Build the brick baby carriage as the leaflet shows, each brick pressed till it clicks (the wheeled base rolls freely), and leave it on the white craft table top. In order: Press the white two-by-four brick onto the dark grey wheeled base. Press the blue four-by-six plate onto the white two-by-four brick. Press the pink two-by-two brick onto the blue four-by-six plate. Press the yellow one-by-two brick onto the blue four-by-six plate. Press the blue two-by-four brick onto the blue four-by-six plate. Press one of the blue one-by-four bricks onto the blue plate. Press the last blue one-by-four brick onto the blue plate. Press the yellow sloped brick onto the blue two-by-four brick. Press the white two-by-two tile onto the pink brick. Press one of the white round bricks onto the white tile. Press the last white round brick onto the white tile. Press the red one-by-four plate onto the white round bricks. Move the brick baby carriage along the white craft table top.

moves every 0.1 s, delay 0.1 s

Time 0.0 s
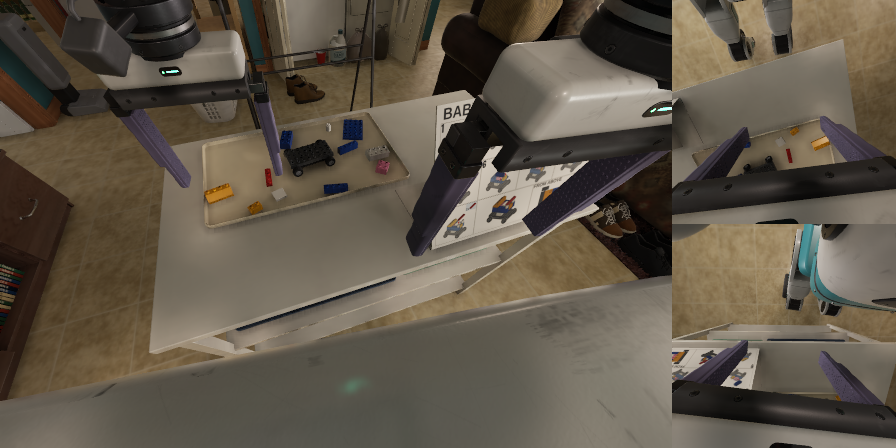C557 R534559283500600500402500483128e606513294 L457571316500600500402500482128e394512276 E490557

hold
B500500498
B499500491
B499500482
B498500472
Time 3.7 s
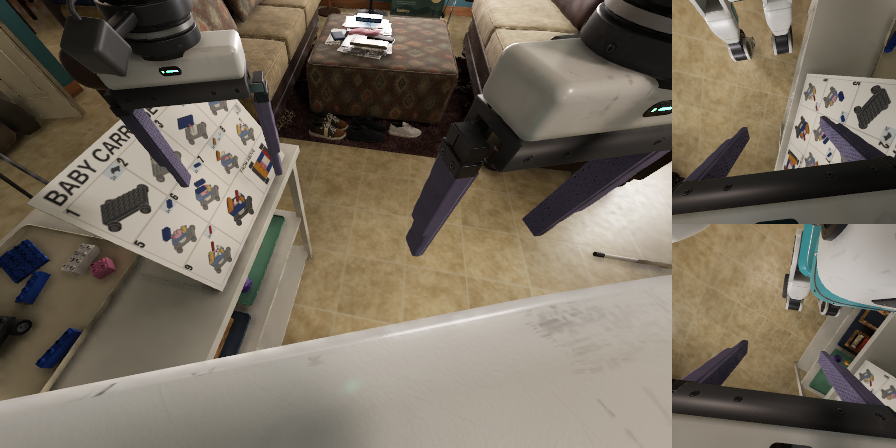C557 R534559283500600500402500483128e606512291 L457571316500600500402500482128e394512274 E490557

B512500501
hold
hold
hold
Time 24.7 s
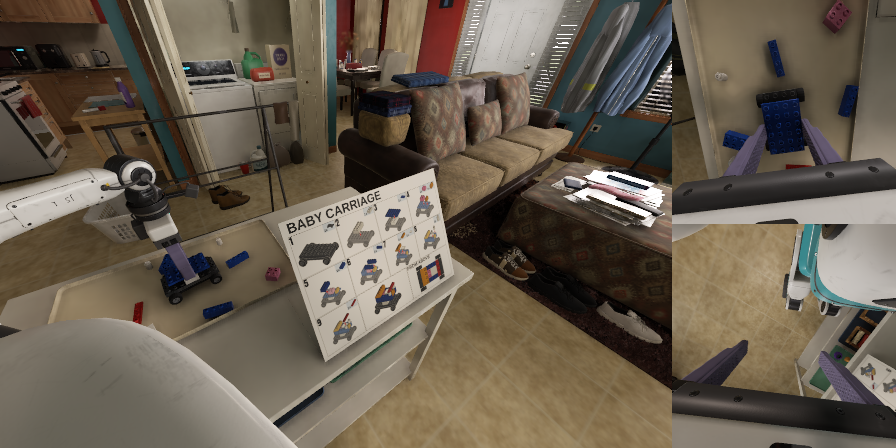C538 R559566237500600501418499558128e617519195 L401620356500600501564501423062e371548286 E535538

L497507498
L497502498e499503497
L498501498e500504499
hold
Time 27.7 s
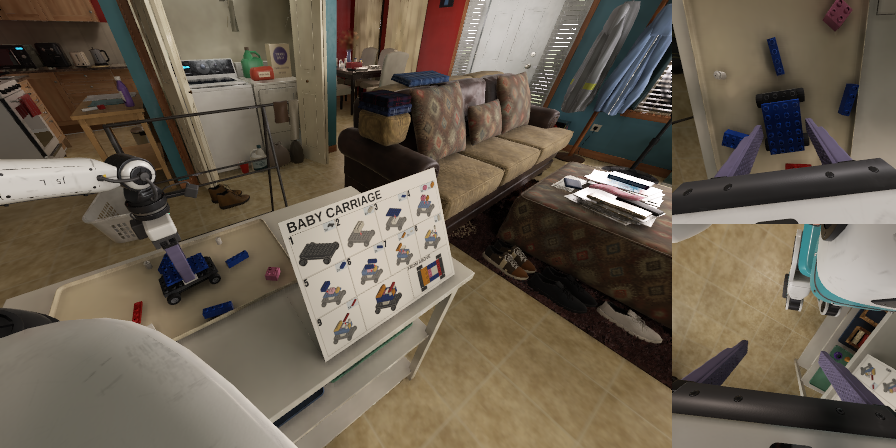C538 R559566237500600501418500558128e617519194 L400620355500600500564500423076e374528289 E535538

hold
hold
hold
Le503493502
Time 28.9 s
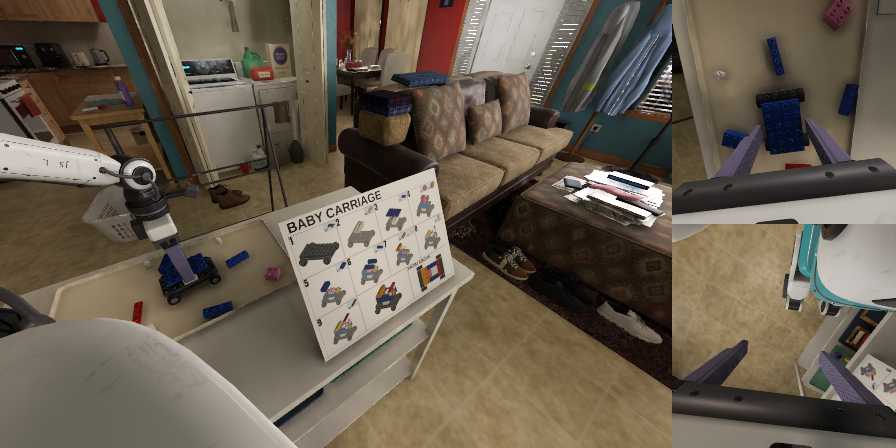C538 R559566237500600500418500558128e617519194 L400620355500600500564500423076e383510295 E535538

Le515482509
Le516483509
Le517484509
Le518485510
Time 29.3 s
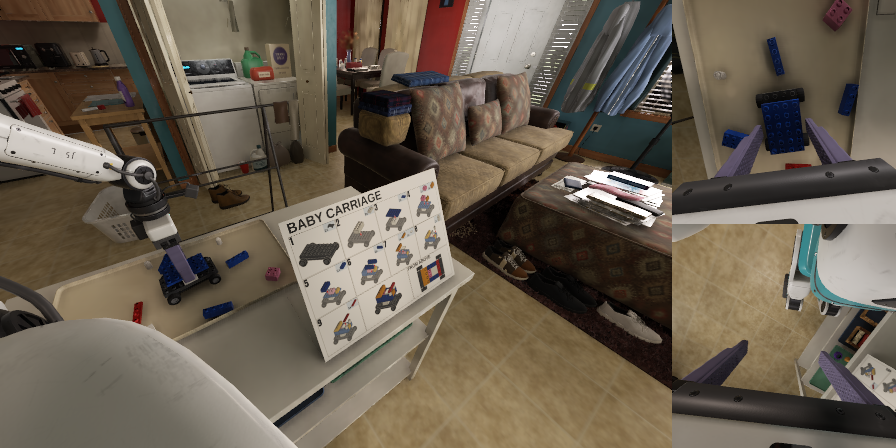C538 R559566237500600501418500558128e617519194 L400620355500600500564500423076e390503300 E535538

Le517487509
hold
hold
hold
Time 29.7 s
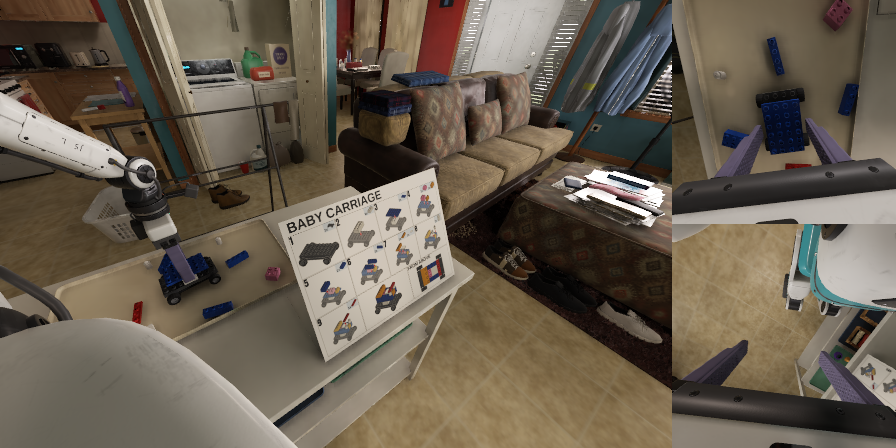C538 R559566237500600500418500558128e617519194 L400620355500600500564500423076e394500302 E535538

hold
L501491500500501500500
L505482500500503500500
L518481502500509500500
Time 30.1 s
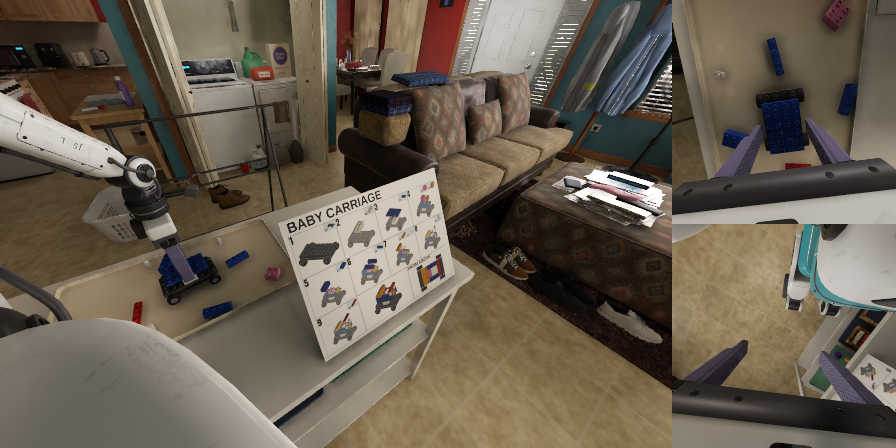C538 R559566237500600500418500558128e617519194 L401619355500600500563500422076e394499301 E535538

L532487504500515500500
L544496505500519500500
L551503505500521500500
L553509505500521500500e516506522
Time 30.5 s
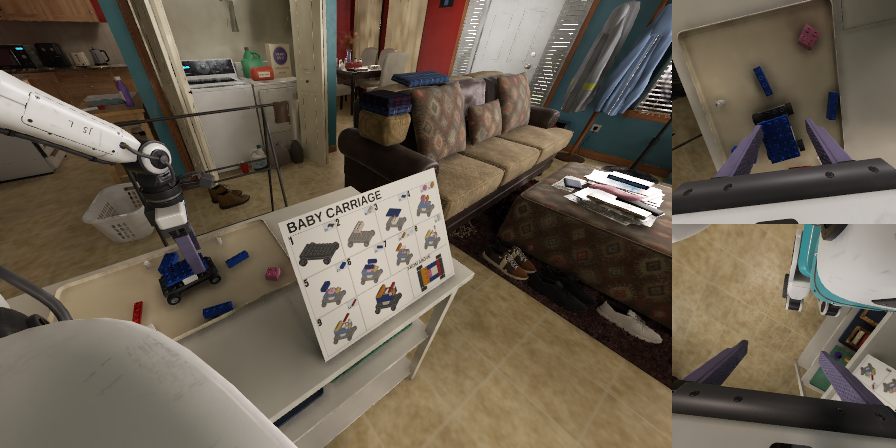C538 R559566237500600501418500558128e617519194 L413613356500600500546500411076e397496302 E535538

L553512506500521499500e519508525
L552513506500521499500
L550513506500521499500
L544512505500518499500
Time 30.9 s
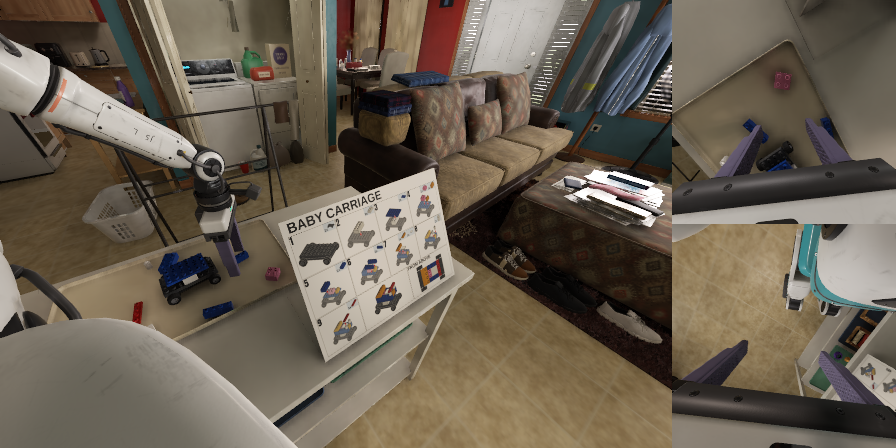C538 R559566237500600501418500558128e617519194 L436618359499600500516500401076e406500312 E535538

L536510504501514499500
L525508503501510499500
L515507502500506499500
L507504502500503499500
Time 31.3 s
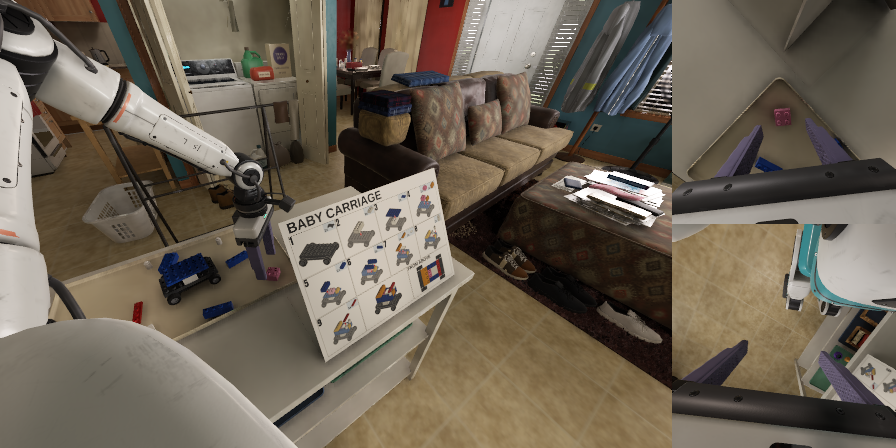C538 R559566237500600501418500558128e617519194 L453623360500600500492500400076e415504321 E535538

hold
hold
hold
hold
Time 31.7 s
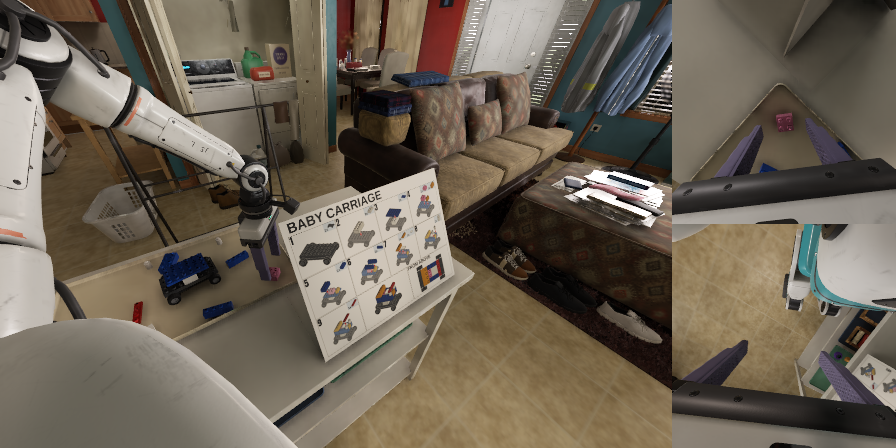C538 R559566237500600501418500558128e617519194 L454623360500600500491500400076e416504321 E535538

hold
L500500500500500500470
hold
hold
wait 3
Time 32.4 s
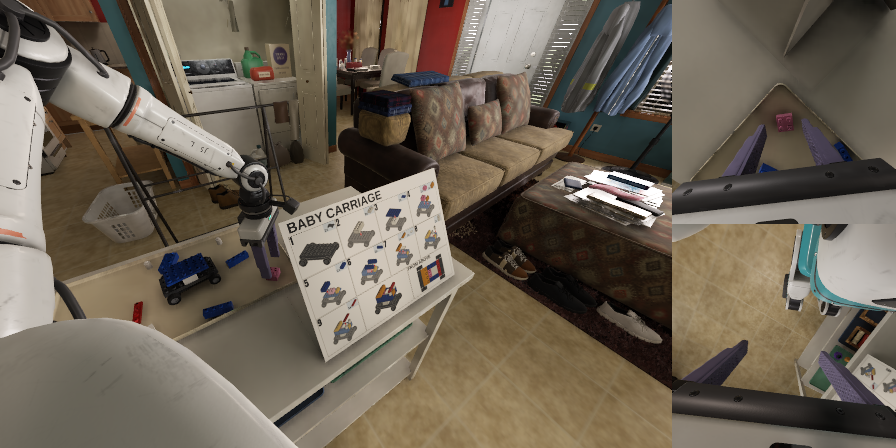C538 R559566237500600501418500558128e617519194 L454623360500600500491500400046e416504321 E535538

L500504499
L499512499
L499517499500501500500
L500516500
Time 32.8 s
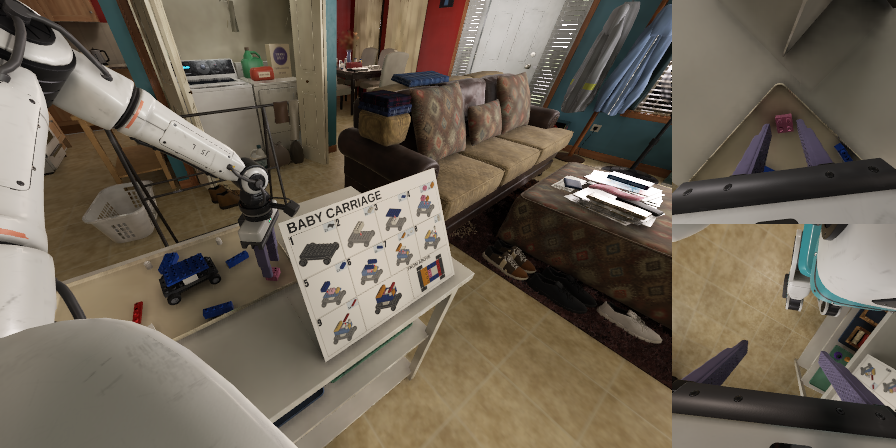C538 R559566237500600501418500558128e617519194 L453626360500600500491500400046e416505322 E535538

L500511500
hold
L500501500
hold
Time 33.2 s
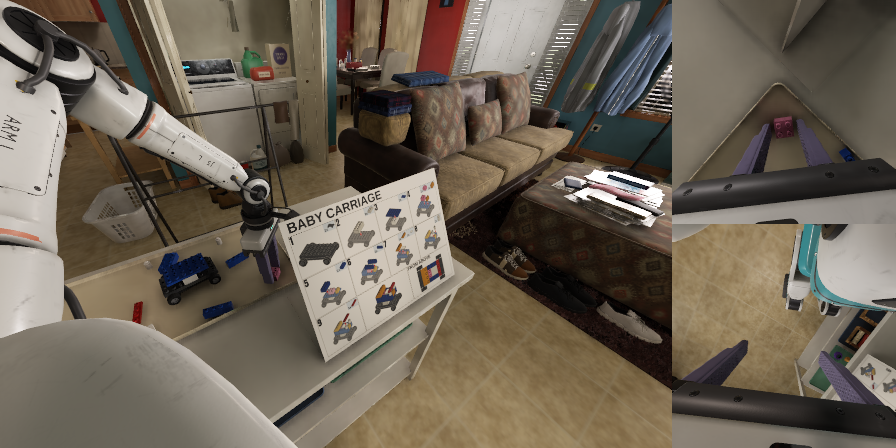C538 R559566237500600501418500558128e617519194 L453631360500600500490500401046e417508324 E535538

hold
L500500500500500500460
L500500500500500500460
L500500500500500500460
hold
L500500500500500500464
hold
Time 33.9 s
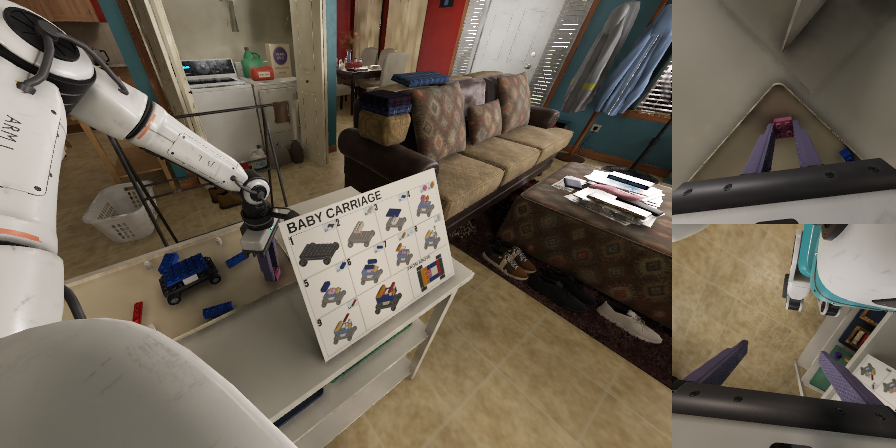C538 R559566237500600501418500558128e617519194 L453631360500600500490500401030e417508324 E535538

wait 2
L497490500500498500500
L492481500500496500500
L478475499500490500500
L465474497500484500500
